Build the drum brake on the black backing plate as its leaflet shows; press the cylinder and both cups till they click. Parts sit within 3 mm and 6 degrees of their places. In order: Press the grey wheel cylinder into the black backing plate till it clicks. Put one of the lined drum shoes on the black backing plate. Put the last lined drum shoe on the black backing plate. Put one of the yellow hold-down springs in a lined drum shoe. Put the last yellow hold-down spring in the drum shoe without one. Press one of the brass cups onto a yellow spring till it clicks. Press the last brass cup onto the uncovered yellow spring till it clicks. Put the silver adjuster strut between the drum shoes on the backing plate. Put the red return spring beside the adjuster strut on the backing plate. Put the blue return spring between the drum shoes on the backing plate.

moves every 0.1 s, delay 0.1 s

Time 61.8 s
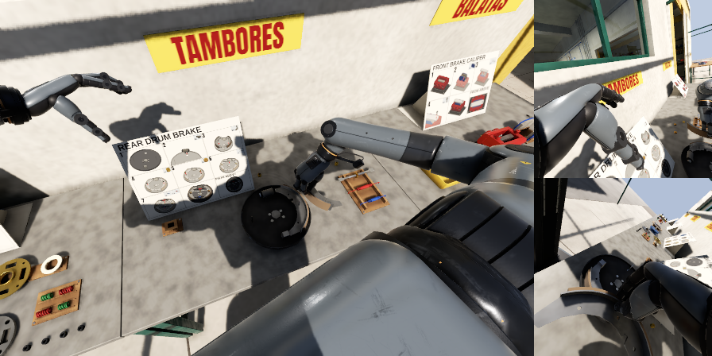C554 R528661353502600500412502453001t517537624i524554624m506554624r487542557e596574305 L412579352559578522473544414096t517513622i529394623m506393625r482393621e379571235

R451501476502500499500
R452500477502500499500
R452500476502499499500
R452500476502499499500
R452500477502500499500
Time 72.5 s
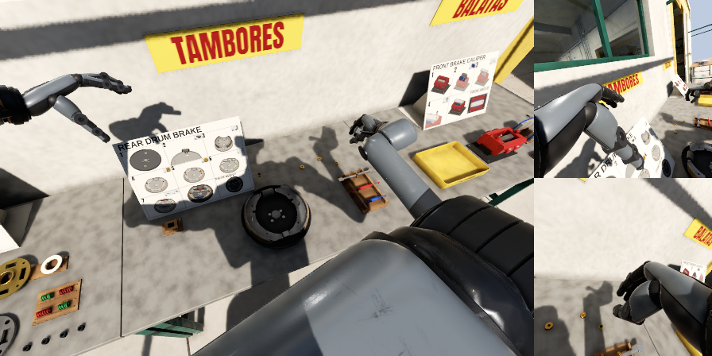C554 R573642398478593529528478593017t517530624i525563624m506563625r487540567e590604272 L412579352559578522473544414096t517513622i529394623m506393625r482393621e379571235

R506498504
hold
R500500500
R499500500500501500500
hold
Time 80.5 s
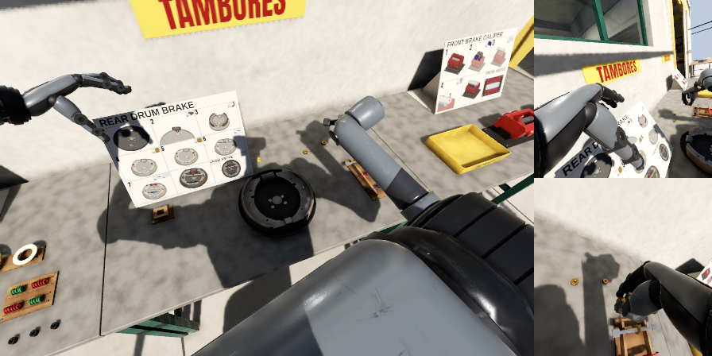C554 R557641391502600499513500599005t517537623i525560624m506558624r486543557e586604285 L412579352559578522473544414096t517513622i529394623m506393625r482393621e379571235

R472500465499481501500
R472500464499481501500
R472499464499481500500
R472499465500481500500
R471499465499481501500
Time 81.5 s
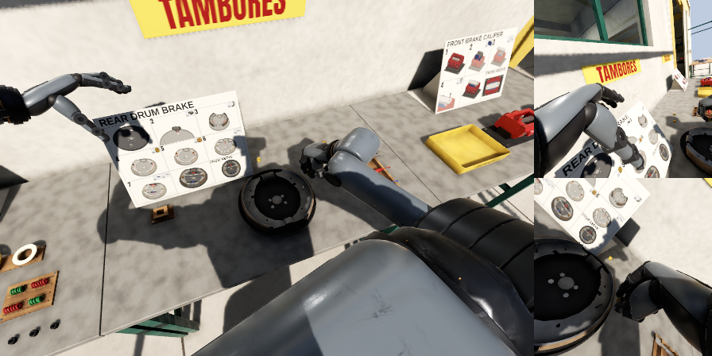C554 R528640354501600499449501586005t517537623i525560624m506558624r486543557e597598266 L412578352559578522473544414096t517513622i529394623m506393625r482393621e379571235

R493517492t500507498i500496499m500496499
R498513498
R500506500
Rm500496498
hold
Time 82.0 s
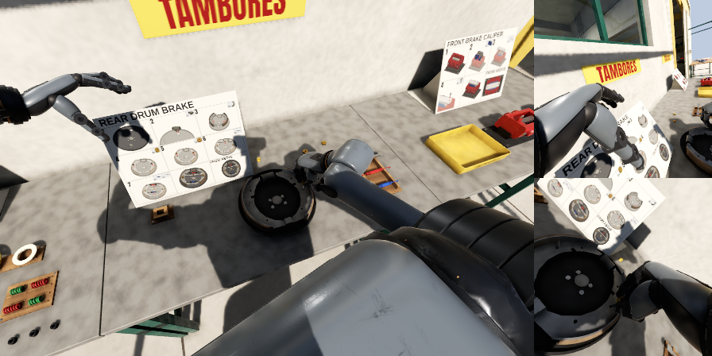C554 R525645351501600499444501583006t517537623i525560624m506558625r486543557e597598264 L412578352559578522473544414096t517513622i529394623m506393625r482393621e379571235

hold
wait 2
R500501500500499500500
R500502499
R500504499
R500505500
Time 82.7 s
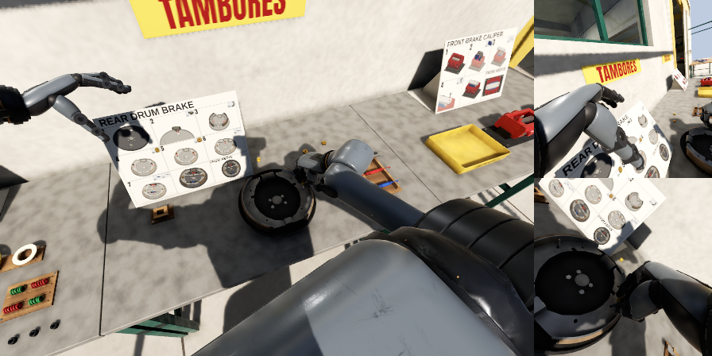C554 R525646351501600499443501582006t517536623i525560624m506558624r486543557e597598264 L412578352559578522473544414096t517513622i529394623m506393625r482393621e379571235

R500506500
R500506500
R500506500
R500505500
R500505500
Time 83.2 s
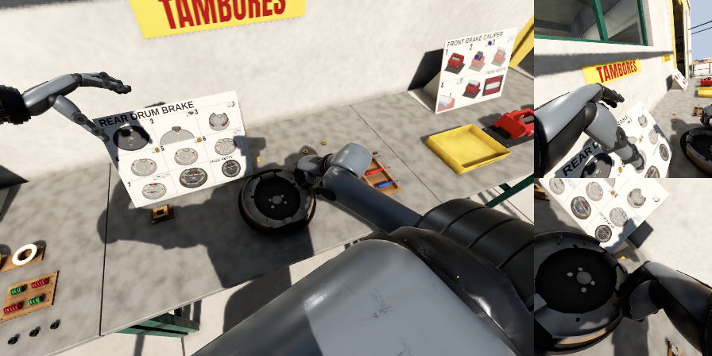C554 R525649351501600499443502582006t517536623i525560624m506558624r486543557e596599263 L412578352559578522473544414096t517513622i529394623m506393625r482393621e379571235

R500505500
R500506500
R500506500
R500506499
R500504499
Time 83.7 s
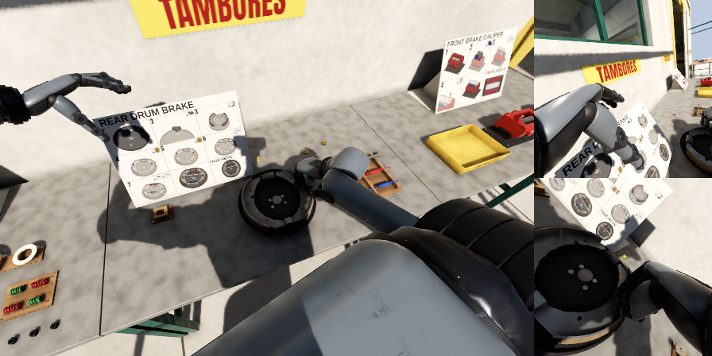C554 R525652351501600499443501582006t517536623i525560624m506558624r486543557e596599263 L412578352559578522473544414096t517513622i529394623m506393625r482393621e379571235

R500502500
hold
hold
Rt500506498
Rt500503499i500499499m500499499
Rt500499500i500501500m500501500
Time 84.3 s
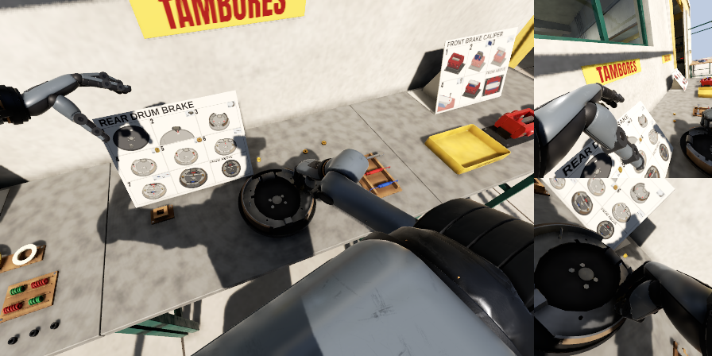C554 R525653351501600499443501582006t517536623i525560624m506558624r486543557e595600263 L412578352559578522473544414096t517513622i529394623m506393625r482393621e379571235

Rt500499500
Rt500498500i500502500m500502500
Rt500498500i500502500m500502500
Ri500502500m500502500
Rt500498500m500502500r500499502
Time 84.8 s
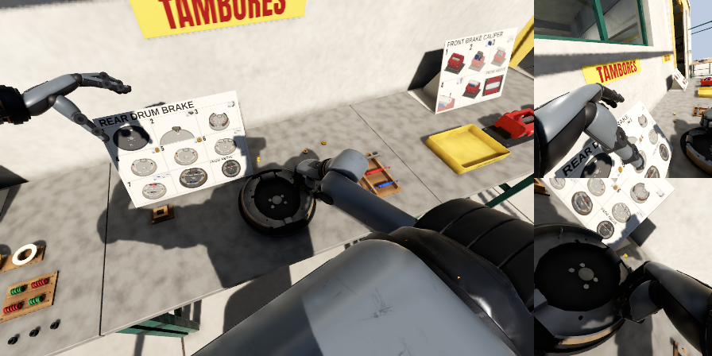C554 R525653351501600499443501582011t517534623i525563624m506560624r486543557e595600263 L412578352559578522473544414096t517513622i529394623m506393625r482393621e379571235

Rt500498500i500499500r500499505
Rr500499505
Ri500499500m500501500r500499506
Rr500499505
Rr500499504
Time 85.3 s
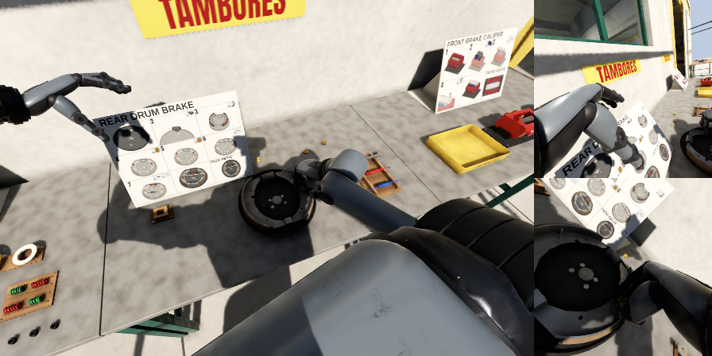C554 R525653351501600499443501582014t517531623i525563624m506562624r487541562e595600263 L412578352559578522473544414096t517513622i529394623m506393625r482393621e379571235

R500499500
R500487500
R500471500
R493467507501503502500
R485472517502507506500
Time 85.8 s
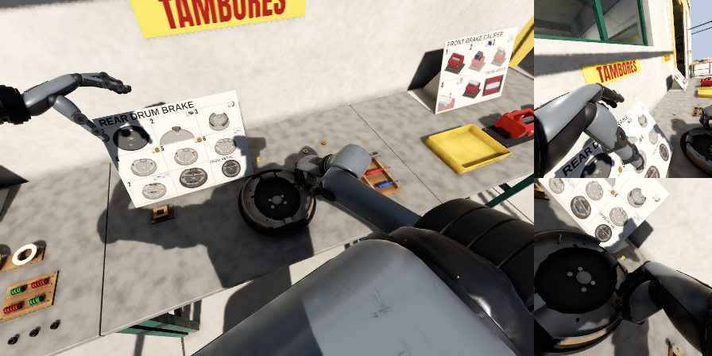C554 R525647351501600499443501582015t517531623i525563624m506563624r487540566e597598264 L412578352559578522473544414096t517513622i529394623m506393625r482393621e379571235

R477486526503511508500
R473502531503513509500
R471510531503514510500
R470511531504514511500
R471511530505514510500
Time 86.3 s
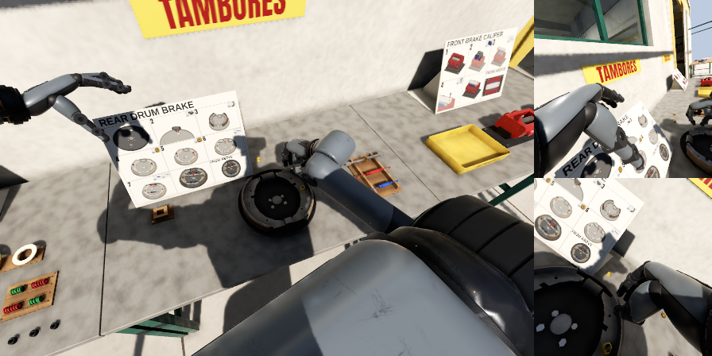C554 R513642364487599505462490592015t517531623i525563624m506563624r487540566e585609271 L412578352559578522473544414096t517513622i529394623m506393625r482393621e379571235

R472511529504514510500
R474510527504513509500
R477509524504511508500
R481508519503509506500
R485507514502507505500
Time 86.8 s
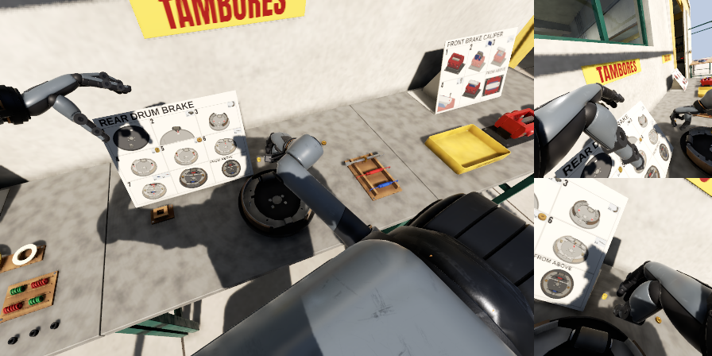C554 R498647380473595516487480597015t517531623i525563624m506563624r487540566e564619275 L412578352559578522473544414096t517513622i529394623m506393625r482393621e379571235

R491504509502504503500
R497502504501502502500
R500501501
hold
hold
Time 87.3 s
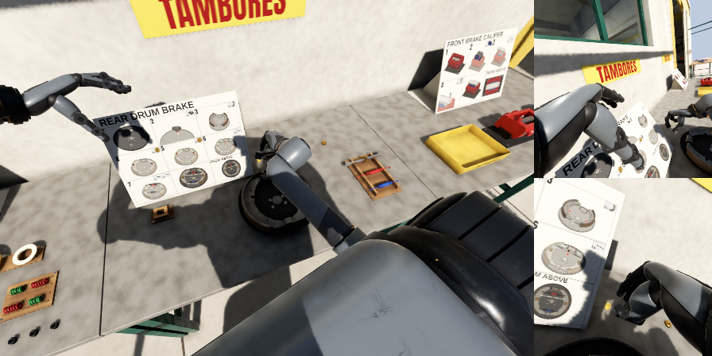C554 R493649385469593520495477597015t517531623i525563624m506563624r487540566e557621276 L412578352559578522473544414096t517513622i529394623m506393625r482393621e379571235

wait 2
R496507506497501495500t500495500i500505500m500505500
R492514513493501489500t500492500i501507500m500507500
R489516516491501487500
R489517516491502487500
R490517515491502487500
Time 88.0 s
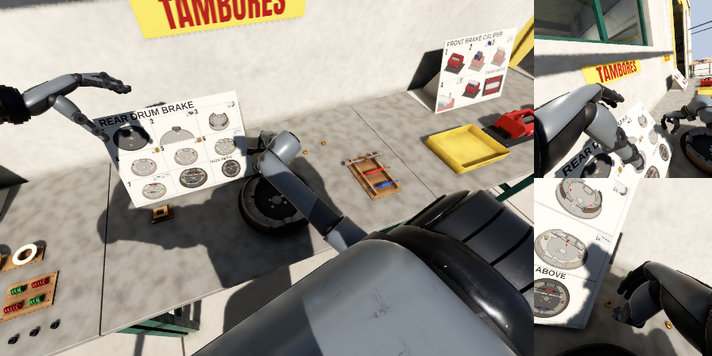C554 R491654389481597513494486599027t517525623i526569624m506569624r487540566e551620285 L412578352559578522473544414096t517513622i529394623m506393625r482393621e379571235

R491516513491502488500
R493518510493501490500
R495520507496501493500e489493515
R498518503
R500514501
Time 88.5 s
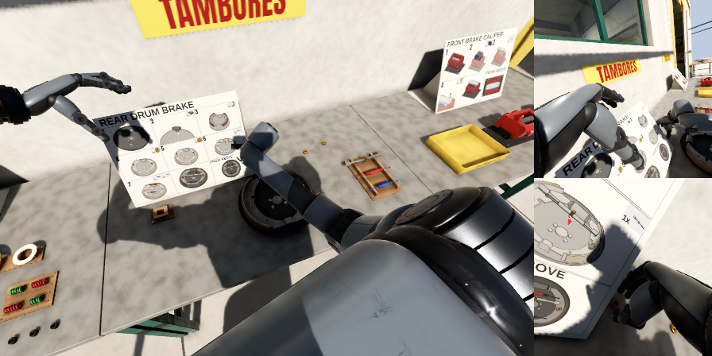C554 R487664395501600500495500600030t517524623i526570624m506570624r487540566e541616298 L412578352559578522473544414096t517513622i529394623m506393625r482393621e379571235

R500508499
hold
hold
hold
Rt500503500i500498500m500498500
Rt500505500i500496500m500495500
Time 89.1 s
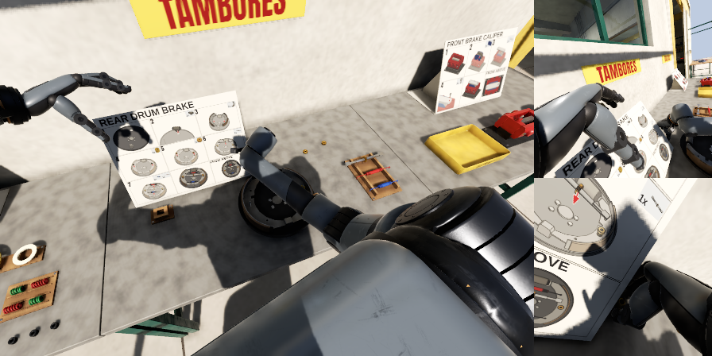C554 R487668395502600500496500600030t517524623i526570624m506570624r487540566e541616298 L412578352559578522473544414096t517513622i529394623m506393625r482393621e379571235

hold
Rt500504500i500496500m500495500
Rt500503500i500496500m500495500
Rt500503500i500496500m500495500
Rt500504500i500496500m500495500
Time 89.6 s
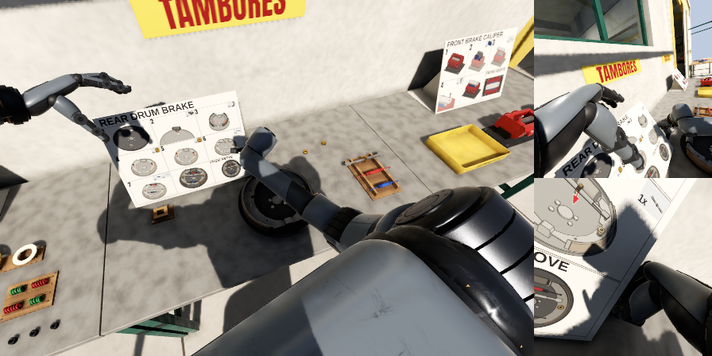C554 R487668395502600500496500600016t517530623i525563624m506562625r487540566e540616298 L412578352559578522473544414096t517513622i529394623m506393625r482393621e379571235

Rt500504500i500496500m500495500
Rt500504500i500496500m500495500
Rt500504500i500496500m500495500
Rt500499500m500500499
Rt500505498i500498499m500498498
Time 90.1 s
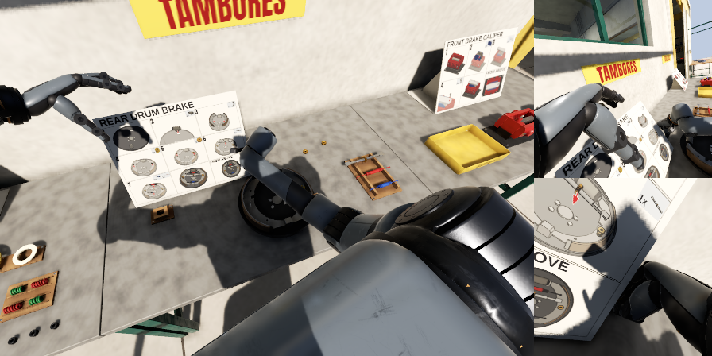C554 R487668395502600500496500600008t517533624i525559625m506556625r487540566e540616298 L412578352559578522473544414096t517513622i529394623m506393625r482393621e379571235

Rt501510497i500497499m500496498r500500497
Rt501513496i500497498m500495498
Rt501509498m500496499r500500497
R500499500i500496498r500500497
R500492500m500495498r500500497
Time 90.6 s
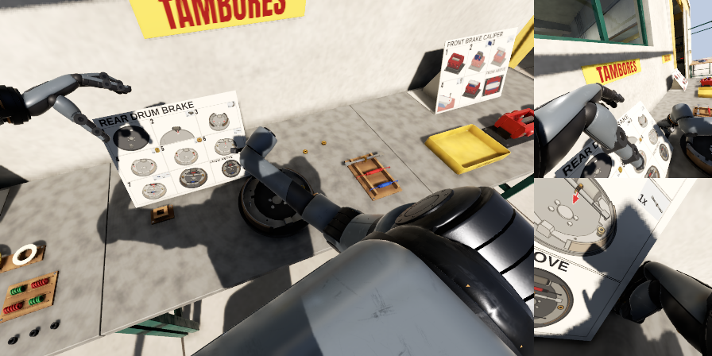C554 R487668395502600500496500600006t517535623i525559624m506557625r487540563e540616298 L412578352559578522473544414096t517513622i529394623m506393625r482393621e379571235

R500483499r500500497
R500471493
R499461486i500496499r500501497
R499455481
R499456477t501510497i500495499r500501498
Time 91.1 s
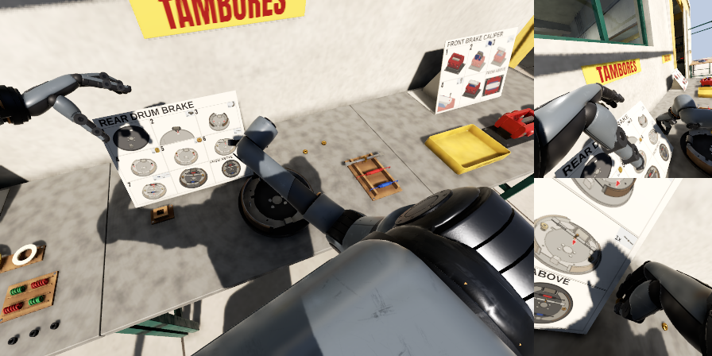C554 R487654391501600500496500600006t517535623i525559624m506556625r487541559e542617297 L412578352559578522473544414096t517513622i529394623m506393625r482393621e379571235

R504467469t501511496i500494498m500494497r500501499
R507479461499499500500t501512496r500501499
R503490454499496500500r500501499e516508473
R496496449499494499500e515507471
R492498448499493499500e513506470
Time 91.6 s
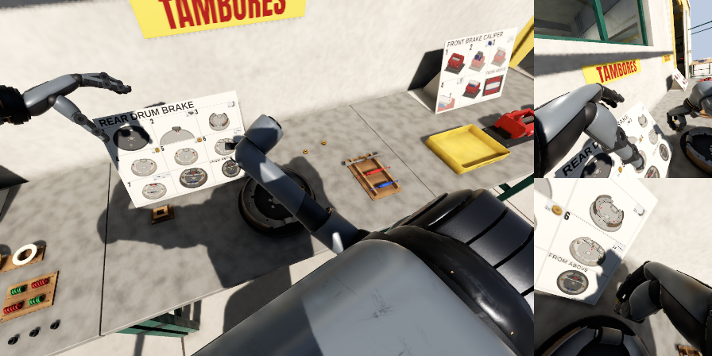C554 R488641372501600500492500600005t517535623i525559624m506556624r486543557e547620287 L412578352559578522473544414096t517513622i529394623m506393625r482393621e379571235

R491498448499493500500e512504470
R491498449499493500500e512503471
R491499450499494500500e512501472
R493500455499494500500
R495502462499495500500
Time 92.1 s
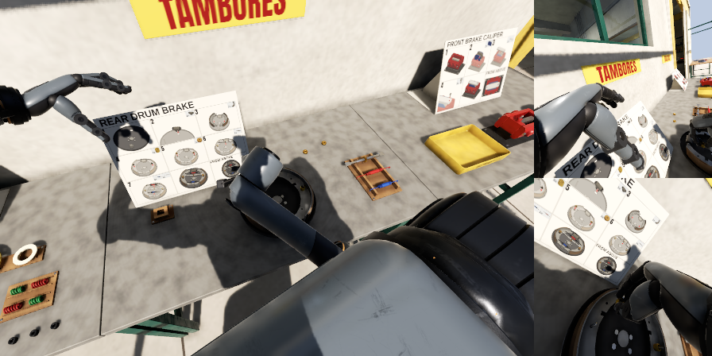C554 R484640345501600500480500598005t517535623i525559624m506556624r486543556e554623271 L412579352559578522473544414096t517513622i529394623m506393625r482393621e379571235

R497510476499497500500
R498516490
R499513498
R500506500
R500502499
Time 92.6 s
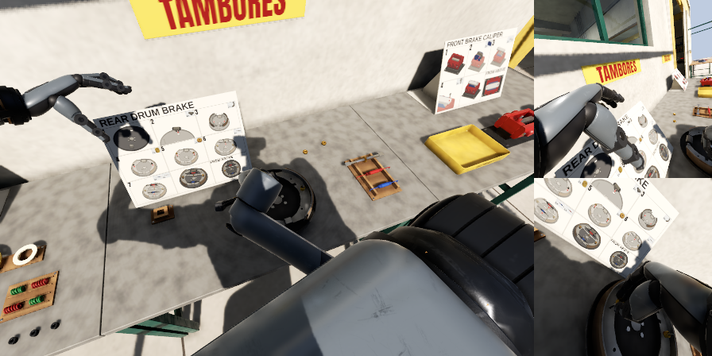C554 R482645336501600499477501597005t517535623i525559624m506556624r486543556e558622263 L412579352559578522473544414096t517513622i529394623m506393625r482393621e379571235

hold
hold
hold
hold
R501501501
R501502500
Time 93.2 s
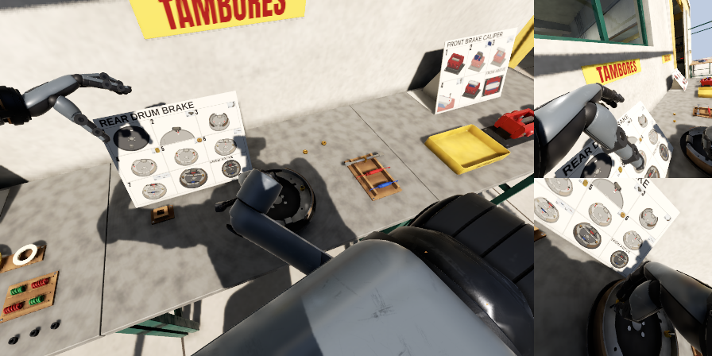C554 R482645336501600499477501597005t517535623i525559624m506556624r486543556e558622263 L412579352559578522473544414096t517513622i529394623m506393625r482393621e379571235

R500504500
R500505500
R500506500
R500506499
R500505500
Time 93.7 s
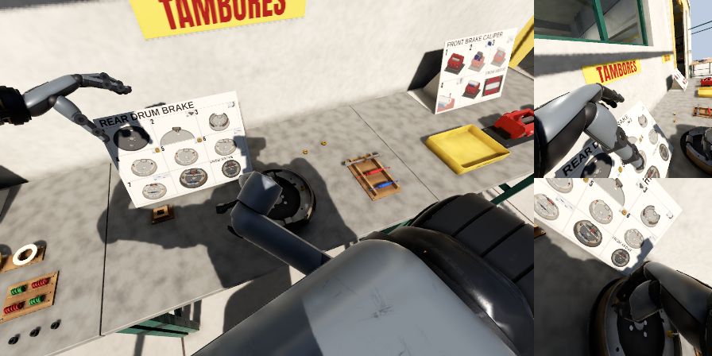C554 R483648336501600499477501597005t517535623i525559624m506556624r486543556e559622263 L412579352559578522473544414096t517513622i529394623m506393625r482393621e379571235

R500505500
R500506500
R500506500
R501506500
R501506500
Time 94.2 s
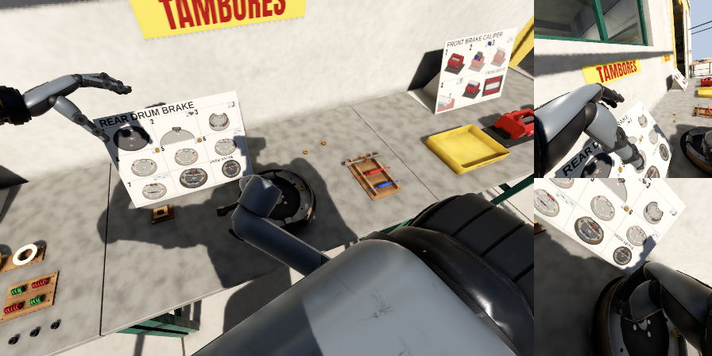C554 R482651336501600499477501597005t517535623i525559624m506556624r486543556e559622262 L412579352559578522473544414096t517513622i529394623m506393625r482393621e379571235

R500505500
R500504499
hold
R500501500
hold
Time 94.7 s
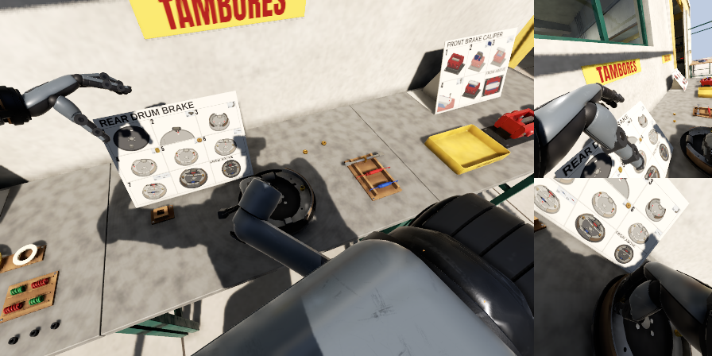C554 R483653336501600499477501597005t517535623i525559624m506556624r486543556e560621261 L412579352559578522473544414096t517513622i529394623m506393625r482393621e379571235

hold
Rt500507498i500496499m500496498
Rt500501500i500499500m500499500
Rt500499500i500501500m500501500
Rt500499500i500502500m500502500
Rt500499500i500502500m500502500
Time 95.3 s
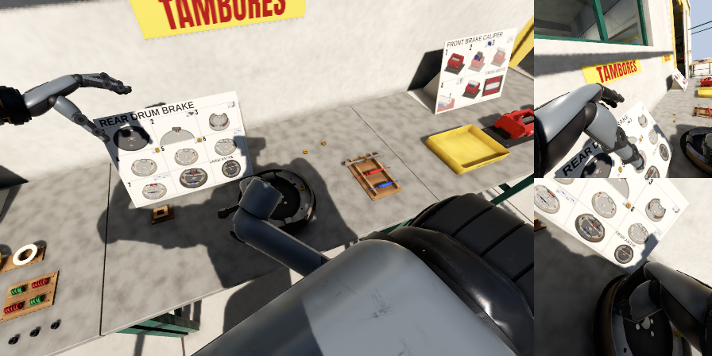C554 R483653336501600499477501597008t517533624i525560624m506557625r486543556e560621261 L412579352559578522473544414096t517513622i529394623m506393625r482393621e379571235

Rt500498500i500502500m500502500
Ri500502500m500502500
Ri500501500
Rm500503500r500499505
Rm500503500r500497506
Rr500498507
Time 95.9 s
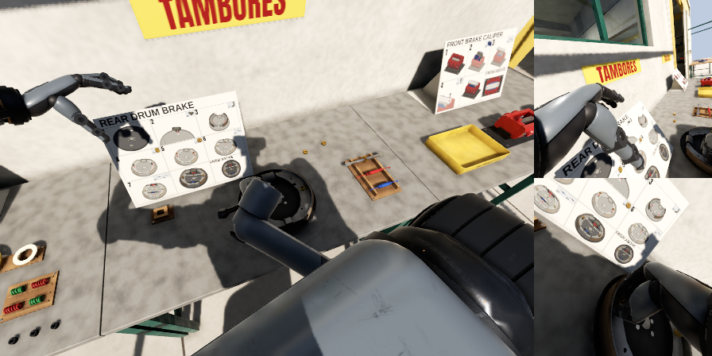C554 R483653336501600499477501597013t517531624i525562624m506561625r487542557e560621261 L412579352559578522473544414096t517513622i529394623m506393625r482393621e379571235

Rr500499505
Ri500501500r500500504
hold
hold
R500489500
